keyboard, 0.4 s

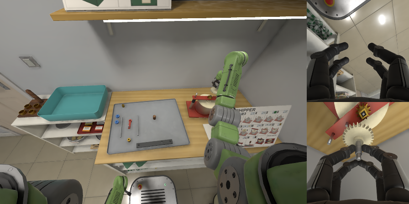R 469 509 577, 23 92 31, -81 1 58, 9, tips 19 -11 146, 18 14 147, -18 7 145, -18 -6 145. L -262 1072 3, -23 97 -11, -45 -21 -87, 40, tips 18 28 147, 18 -28 147, -18 -28 147, -18 28 147. Base. Camera 1618, 0 77 64, 100 0 0

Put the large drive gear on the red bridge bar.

R> d6 f3 s11 x9 L> x1
